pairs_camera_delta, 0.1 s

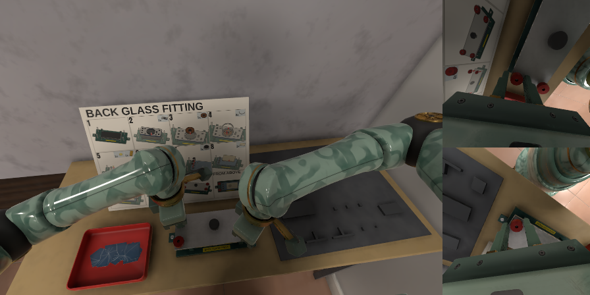R 74 204 461, 0 67 75, -62 59 -52, 31. L -108 176 488, 1 67 74, 28 71 -64, 31. Base. Head -7 49. Camera 548, 0 -66 -75

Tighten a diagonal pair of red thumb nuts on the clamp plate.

R: position x=+0 y=+1 z=+0 rotation rx=+0.0 ry=-19.2 rz=-21.9 grip=+6 | L: position x=+0 y=+0 z=-1 rotation rx=+0.0 ry=-19.1 rz=-21.3 grip=+6 | base forward=+0 left=+0 turn_left=+0.0
